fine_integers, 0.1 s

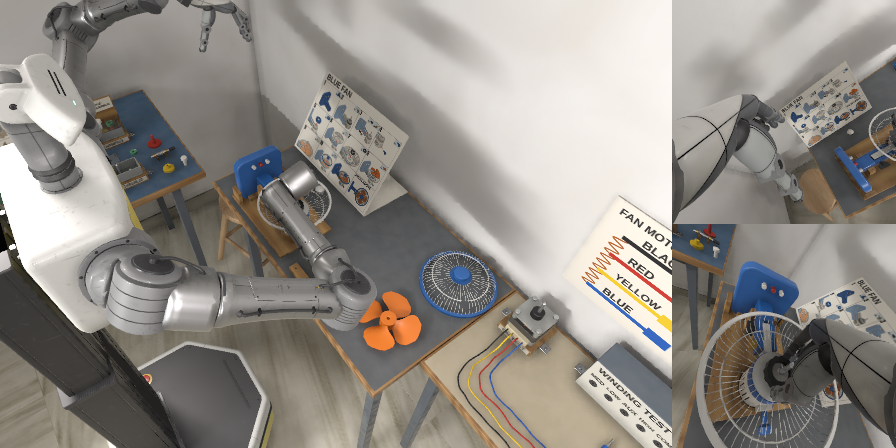R 544 96 936, -1 -1 -100, 47 88 -2, 28, tips 14 20 134, 16 82 136, 7 48 69, -11 45 61. L 530 384 1314, 0 0 -100, -100 0 0, 104, tips 9 10 133, 25 -112 135, 7 -113 135, -11 -113 131. Base. Camera 121 -718 1959, 36 52 -77, 83 -56 1
54400,9551,93599,-7607,-30367,262,2825,1356,2011,13414,1632,8161,13565,695,4750,6919,-1067,4527,6093,52952,38445,131415,22184,-22194,-6,10370,877,990,13309,2491,-11247,13484,651,-11256,13531,-1138,-11326,13128,0,0,0

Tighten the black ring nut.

54310,9551,93610,-15242,-27423,148,1320,1356,3011,13214,1701,6919,13412,691,4851,6815,-1067,4694,6014,52904,38471,131418,22202,-22203,5,10370,877,989,13310,2491,-11247,13484,651,-11256,13531,-1138,-11326,13128,-2,-5,1
